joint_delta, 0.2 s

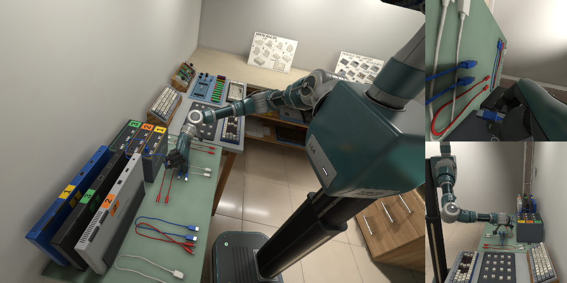R joints 7 52 -26 91 115 -47 -149, 505 -201 70, 76 31 -57, -38 93 1, 2, tips 16 34 124, 18 58 126, 6 45 63, -10 43 56, -22 42 51. Torso joints 794. Base. Camera 440 329 716, -14 -72 -68, -99 4 16

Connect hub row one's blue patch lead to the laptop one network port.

R507550485601455552639498t503519493i502481493m500500500r500500500l500500500 B500500500
